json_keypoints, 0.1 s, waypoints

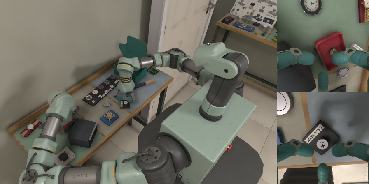R 489 -88 52, 0 0 -100, -50 -87 1, 31, tips 0 -24 132, 20 12 133, -20 12 133. L 556 268 90, 33 4 -94, 80 52 30, 31, tips 0 24 132, 20 -12 132, -20 -11 132. Base. Camera -68 442 918, 46 -52 -72, -71 -70 5
{"right": {"points": [489.7, -88.0, 171.6, 501.9, -66.3, 51.5, 476.6, -110.6, 51.7], "thumb": [0.0, -23.5, 132.5], "index": [20.4, 11.8, 132.7], "middle": [-20.4, 11.8, 132.8]}, "left": {"points": [516.2, 263.9, 203.0, 576.6, 281.6, 97.7, 535.7, 255.2, 82.2], "thumb": [0.0, 23.7, 132.4], "index": [20.4, -11.5, 132.5], "middle": [-20.4, -11.4, 132.4]}, "base": [0.0, 0.0, 0.000]}

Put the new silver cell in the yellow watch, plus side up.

{"right": {"points": [488.1, -88.4, 169.0, 501.9, -66.7, 49.1, 476.8, -110.5, 48.9], "thumb": [0.0, -23.3, 132.1], "index": [20.2, 11.9, 132.7], "middle": [-20.5, 12.0, 133.1]}, "left": {"points": [449.6, 295.5, 214.4, 506.5, 321.5, 108.9, 472.9, 285.7, 94.3], "thumb": [0.0, 23.9, 132.0], "index": [21.3, -11.5, 133.2], "middle": [-20.5, -11.6, 132.3]}, "base": [-0.4, 0.3, 0.000]}
